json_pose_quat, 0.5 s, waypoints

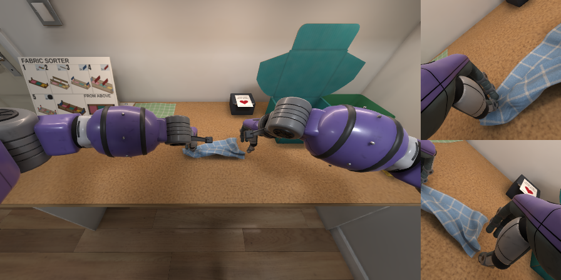R 527 -131 88, 1 1 -100, 99 17 2, 36, tips 15 22 124, 21 73 125, 4 72 125, -13 73 122. L 562 70 24, 1 0 -100, -100 0 -1, 0, tips 16 -44 122, 22 -56 125, 4 -55 124, -12 -51 122. Base. Head 0 46. Camera 187 0 462, 70 0 -72, 0 -100 0
{"right": {"position": [0.527, -0.131, 0.088], "rotation": [0.004, 0.644, 0.765, 0.007], "gripper": 0.036, "thumb": [0.015, 0.022, 0.124], "index": [0.021, 0.073, 0.125], "middle": [0.004, 0.072, 0.125], "ring": [-0.013, 0.073, 0.122]}, "left": {"position": [0.562, 0.070, 0.024], "rotation": [0.005, -0.707, 0.707, -0.005], "gripper": 0.000, "thumb": [0.016, -0.044, 0.122], "index": [0.022, -0.056, 0.125], "middle": [0.004, -0.055, 0.124], "ring": [-0.012, -0.051, 0.122]}, "base": [0.000, 0.000, 0.000], "head": [0.000, 0.802]}

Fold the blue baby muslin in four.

{"right": {"gripper": 0.035, "thumb": [0.015, 0.021, 0.124]}, "left": {"position": [0.570, 0.070, 0.018], "rotation": [0.004, -0.707, 0.707, -0.004], "gripper": 0.010, "thumb": [0.015, -0.032, 0.124], "index": [0.021, -0.062, 0.125], "middle": [0.004, -0.062, 0.125], "ring": [-0.012, -0.061, 0.122]}, "head": [0.000, 0.804]}
